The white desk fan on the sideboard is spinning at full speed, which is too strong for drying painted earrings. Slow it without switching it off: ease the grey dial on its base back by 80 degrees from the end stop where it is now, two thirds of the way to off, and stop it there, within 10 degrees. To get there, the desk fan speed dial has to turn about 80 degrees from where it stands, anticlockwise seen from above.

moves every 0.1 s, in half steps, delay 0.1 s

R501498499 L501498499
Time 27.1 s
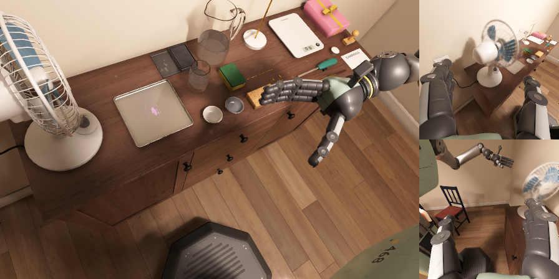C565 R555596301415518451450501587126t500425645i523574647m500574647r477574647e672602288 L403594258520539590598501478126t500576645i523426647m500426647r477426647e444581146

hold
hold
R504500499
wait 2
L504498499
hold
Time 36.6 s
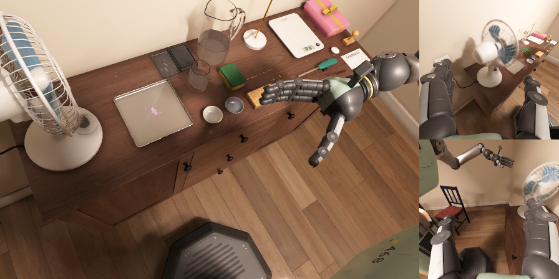C565 R555596301415518451450501587126t500425645i523580645m500574647r477580645e672602288 L403594258520539590598501478126t500576645i523426647m500426647r477426647e445581146

Ri500523485r500523485
Ri500516489r500516489
Ri500511491r500511491
hold
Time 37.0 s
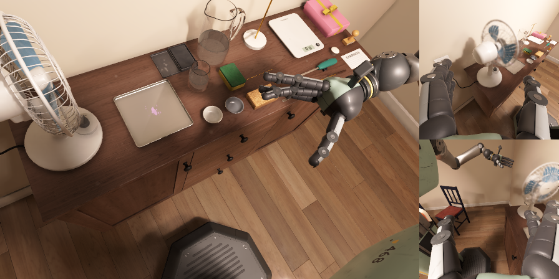C565 R555596301415518451450501587126t500424645i523601630m500574647r477601630e672602288 L403594258520539590598501478126t500576645i523426647m500426647r477426647e445581146

hold
Ri500504496r500504496
R501506499i500504496r500504496e499508501 L501504499e499506501
R501516499i500504496r500504496e499518501 L501516499e499518501
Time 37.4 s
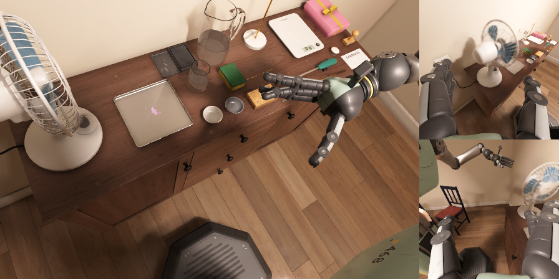C565 R555596301415518451450501587126t500424645i523599632m500574647r477599632e672603288 L403594258520539590598501478126t500576645i523426647m500426647r477426647e445582146

R503528500e500530500 L503528500e500530500
R503538500e500538500 L503536500e500538500
R503548497e501542499 L503546497e501542499
R503550497i500504496r500504496e501542499 L503548497e501544499
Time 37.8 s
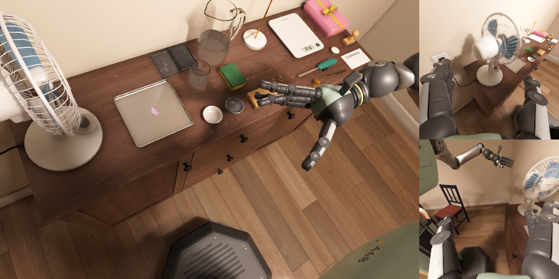C565 R555605301415518451450501587126t500424645i523598633m500574647r477598633e672610288 L403603259520539590598501478126t500576645i523426647m500426647r477426647e445589146

R503548500e500542500 L503546497e500544500
R503542500e499542501 L503542500e499542501
R501540499e499542501 L503542500e499542501
R501538499i500504496r500504496e499542501 L501538499e499540501
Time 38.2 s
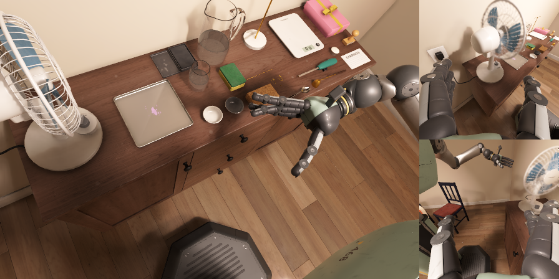C565 R555615301415518451450501587126t500424645i523598633m500574647r477598633e672620288 L403613259520539590598501478126t500576645i523426647m500426647r477426647e445599146

R503540497e500542500 L503538497e500540500
R504540499e500540500 L504538499e500540500
R503538500i500506494r500506494e499540501 L503536500e499540501
R503538500e500540503 L501536499e499538501
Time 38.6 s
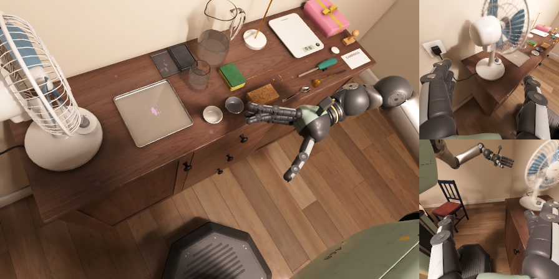C565 R555624301415518451450501587126t500424645i523598633m500574647r477598633e672629288 L403622258520539590598501478126t500576645i523426647m500426647r477426647e445608146

R501540499e501540501 L501538499e500540500
R501538499i500504496r500504496e500542500 L501538499e500542500
R501540499e500542500 L503540500e500542500
R501540499e500542500 L503540500e500540500
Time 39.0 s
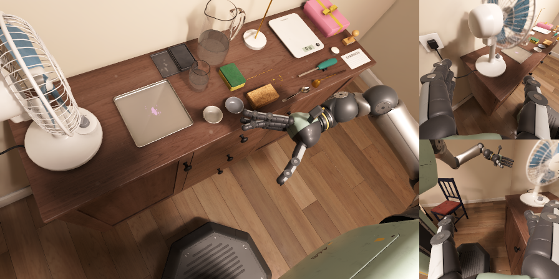C565 R555633301415518451450501587126t500424645i523599633m500574647r477599633e672637288 L403630259520539590598501478126t500576645i523426647m500426647r477426647e445617146

R504540499e500542500 L503540497e500540500
R504534499e499540501 L503534497e499540501
R501526499i500504496r500504496e499538504 L501524499e496536501
R501514499e499524504 L503510500
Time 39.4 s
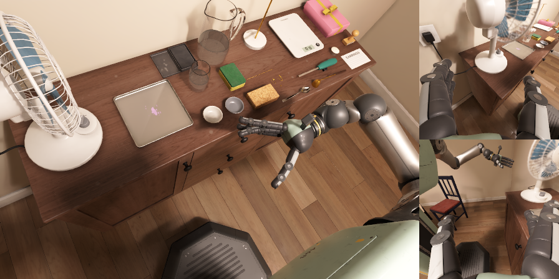C565 R555640301415518451450501587126t500424645i523598633m500574647r477598633e672646288 L403638258520539590598501478126t500576645i523426647m500426647r477426647e445625146

hold
hold
Ri500504496r500504496 L501500499
hold
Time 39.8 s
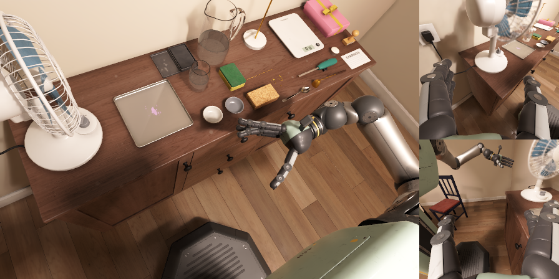C565 R556641301415518451450501587126t500424645i523598633m500574647r477598633e672647288 L403639258520539590598501478126t500576645i523426647m500426647r477426647e445626146

hold
R486502503500504500500t500503500m500497500
R469506505500508497500t500506500m500494500
R455508508501514496500t500509500m500491500
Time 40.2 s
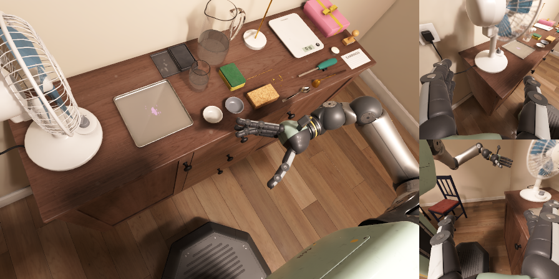C565 R552642302414518453452502588125t500427645i523598633m500570647r477598633e670649289 L403639258520539590598501478126t500576645i523426647m500426647r477426647e445626146

R445510512503518494500t500511500m500490500
R433514512502520493500t500510500m500489500
R422516514500522492500t500508500m500489500
R413518517500526492500t500506499m500489499
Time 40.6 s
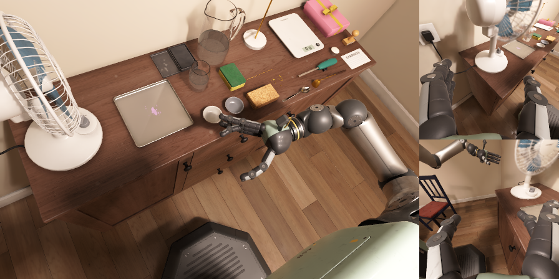C565 R537645305409523465465504594101t500439646i523598633m500557647r477598633e662655293 L403639259520539590598501478126t500576645i523426647m500426647r477426647e444626146

R408518520503528492500t500506499m500489499
R406520518503528492500t500506500m500489500
R406520518503530492500t500507500m500495500
R405520520502530493500t500508500m500495500
